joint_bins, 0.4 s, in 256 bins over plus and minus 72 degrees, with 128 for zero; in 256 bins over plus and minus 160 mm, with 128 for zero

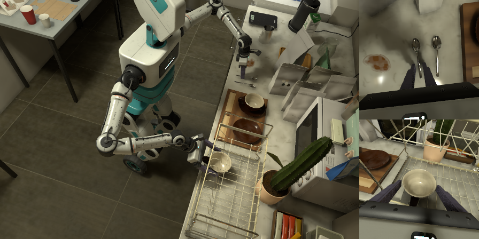R joints 55 73 -64 117 49 -43 38, 573 -289 69, 75 23 -62, 29 -96 0, 121. L joints 110 70 -120 104 85 -70 47, 481 398 16, 20 5 -98, 22 -98 0, 24. Torso joints 322. Base. Camera 608 -906 1238, -22 53 -82, 89 46 6

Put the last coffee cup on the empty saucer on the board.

127 122 127 122 125 129 127 241 128 128 128 128 128 128 128 48 128 128 128 128
